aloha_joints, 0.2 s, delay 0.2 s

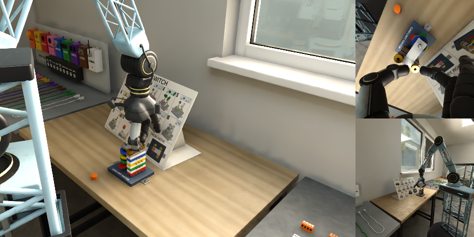R joints 70 21 5 133 -4 26 -29, 246 -417 117, 0 0 -100, 83 -56 0, 23, tips 0 -24 158, 30 112 167, 0 22 161, -30 112 167. Torso joints 550. Camera -610 -166 636, 83 -37 -43, -39 -92 3
[1.221, 0.367, 0.079, 2.327, -0.063, 0.452, -0.502, 0.15, 0.000, -0.024, 0.158, 0.030, 0.112, 0.167, 0.000, 0.022, 0.161, -0.030, 0.112, 0.167, 0.550]

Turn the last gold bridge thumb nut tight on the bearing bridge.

[1.326, 0.375, 0.202, 2.328, -0.171, 0.454, -0.899, 0.14, 0.000, -0.023, 0.157, 0.030, 0.124, 0.158, 0.000, 0.021, 0.160, -0.030, 0.124, 0.158, 0.550]
